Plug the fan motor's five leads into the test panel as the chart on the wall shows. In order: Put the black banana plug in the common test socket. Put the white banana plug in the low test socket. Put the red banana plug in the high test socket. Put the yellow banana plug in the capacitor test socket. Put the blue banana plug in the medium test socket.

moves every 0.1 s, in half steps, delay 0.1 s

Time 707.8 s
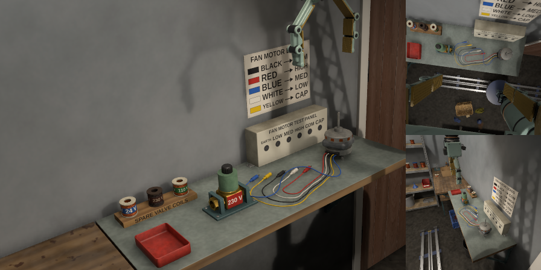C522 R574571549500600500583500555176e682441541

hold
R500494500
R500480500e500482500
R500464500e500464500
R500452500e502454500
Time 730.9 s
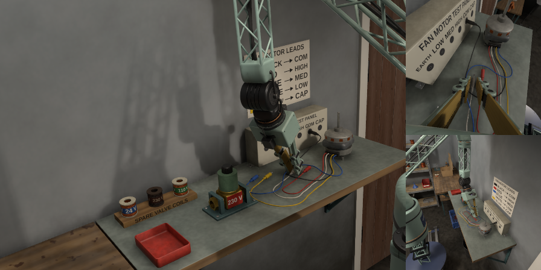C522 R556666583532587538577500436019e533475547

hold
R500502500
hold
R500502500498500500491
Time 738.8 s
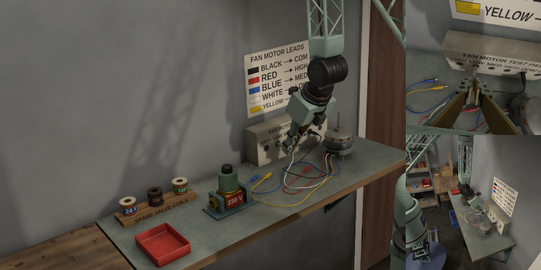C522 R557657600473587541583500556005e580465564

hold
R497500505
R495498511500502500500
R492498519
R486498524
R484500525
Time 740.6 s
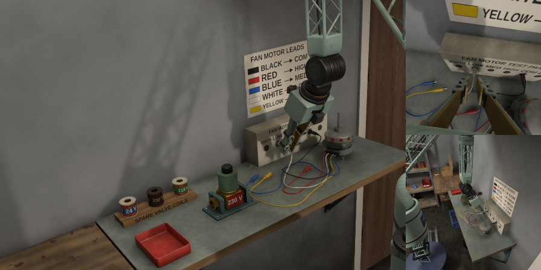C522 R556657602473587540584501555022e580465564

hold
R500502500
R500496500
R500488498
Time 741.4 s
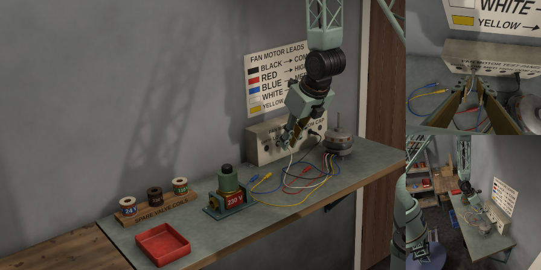C522 R557650601475587543588501548022e580460559

R514464474500550498500
R518470467498554498500
R523480460498554498500
R524490458499554496500
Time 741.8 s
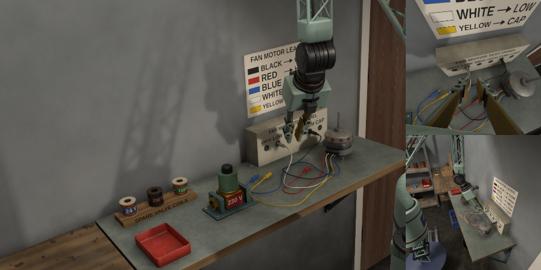C522 R561643595492587549599502514022e572452547

R524504458499556496500
R521522462497558497500
R517536471497558497500
R512544482497556497500
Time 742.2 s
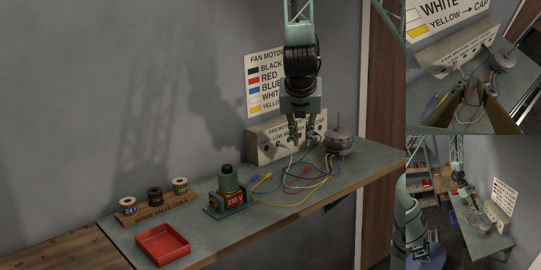C522 R565645587512588547596502473022e561452541

R505544489497552497500
R502538492496546499500
R499528496496534499500
R500518500498518500500
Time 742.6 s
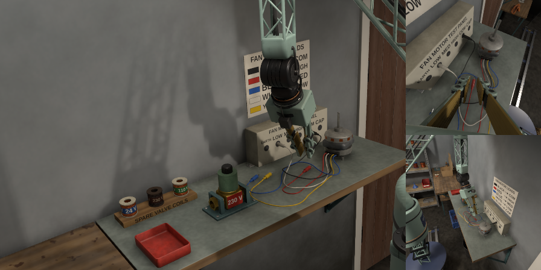C522 R566653584527589537580501440022e550460544

R500510500498508500500
hold
hold
hold
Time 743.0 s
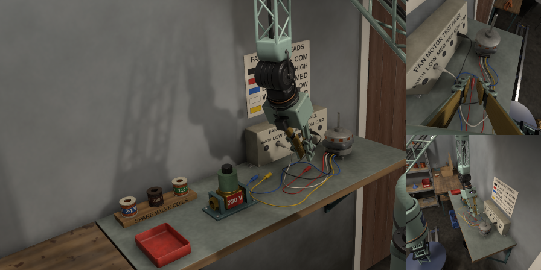C522 R566655584530589535576500435022e548462545

R502510500
R502520500
R500530502502500500500
R500536500
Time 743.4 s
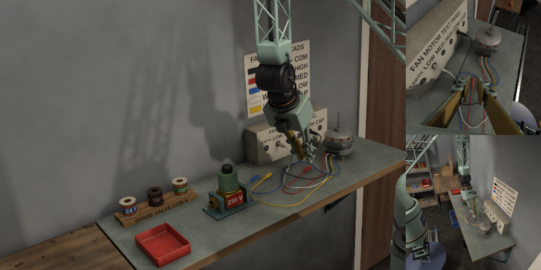C522 R567658585530589535576500435022e547464547

R500538500
R502532500
R500522500
R500512500
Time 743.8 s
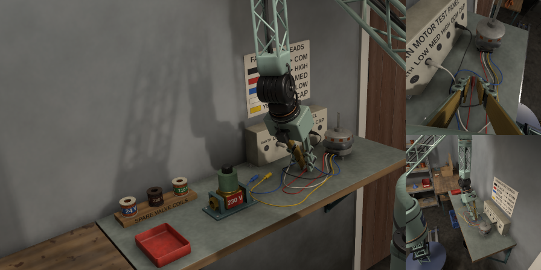C522 R567665585530589535576500435022e543472552

R500506500
hold
hold
R500502500500500500490
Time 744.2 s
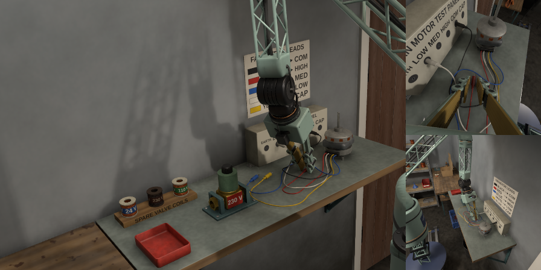C522 R567666585530589535576500435022e543473553

R500502500500500500490
R500502500500500500490
R500500500500500500488
hold
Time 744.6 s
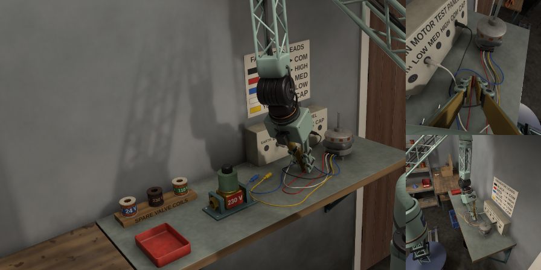C522 R567666585530589535576500435012e543473553

hold
hold
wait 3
R497496495
R492490490
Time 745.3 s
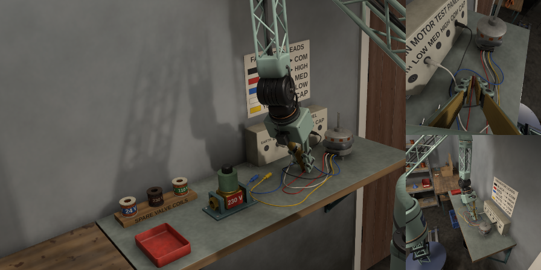C522 R567666585530589535576500435010e543473553

R489474487
R488458489500496500500
R494446499502480498500
R502442511503464497500
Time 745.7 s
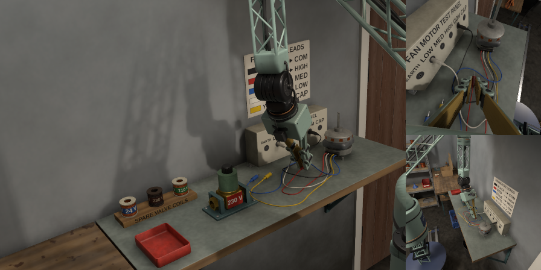C522 R564661582529589536577500436010e543468547

R507444522505454497500
R510448529504448499500
R512454538504444499500
R517458543504444499500
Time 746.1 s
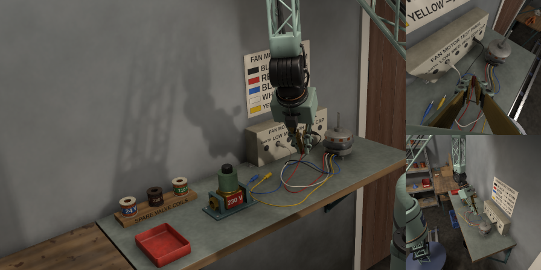C522 R565649586517587546594500465010e554457543

R517466549503448503500
R519474550502450502500
R521486554500452502500
R521496554498454502500
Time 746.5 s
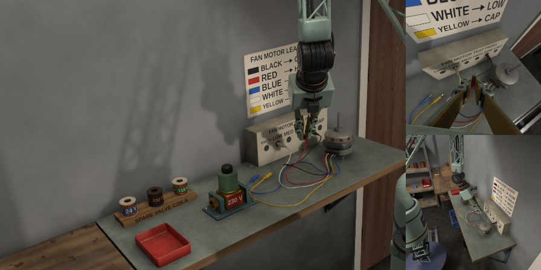C522 R569641596498586551600499504010e574450546

R521506554496456501500
R521516552496458501500
R521526550498460502500
R518536545498464502500
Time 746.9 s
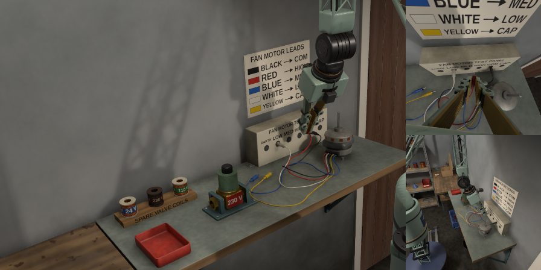C522 R573642608483588545593499537010e592451552

R514538536498474500500
R511536525498486500500
R507530516
R504518509
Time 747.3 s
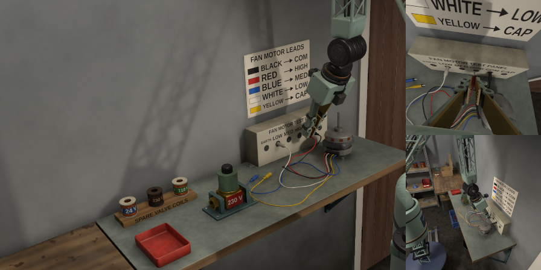C522 R577650616474589538583501555010e602458562

R501510504502500498500
hold
hold
hold
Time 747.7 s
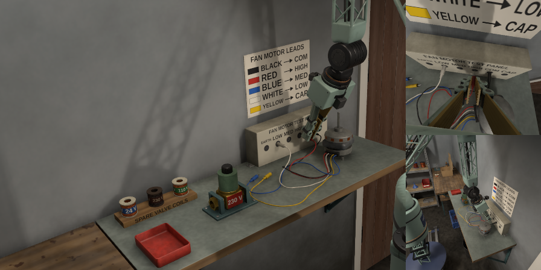C522 R577652617474588539583500556010e602461565

R497500503
R494500507
R493500511
R493500513
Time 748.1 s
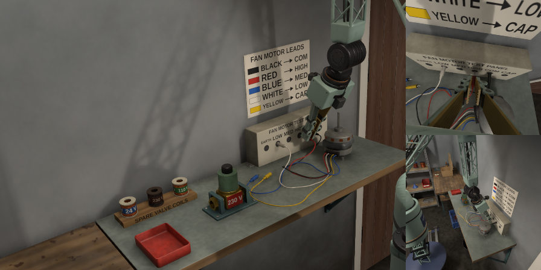C522 R577652618474589539583500556010e601461565

R491500512
R491500514
R490500516
R490500516
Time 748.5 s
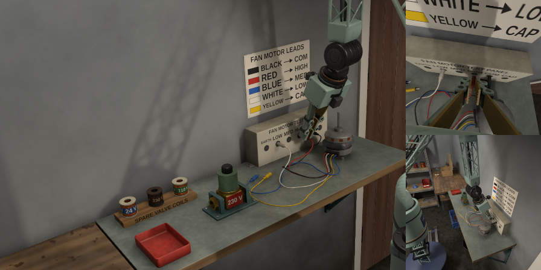C522 R575652620474589538583500556010e600462565

R488502516
R488502518
hold
hold
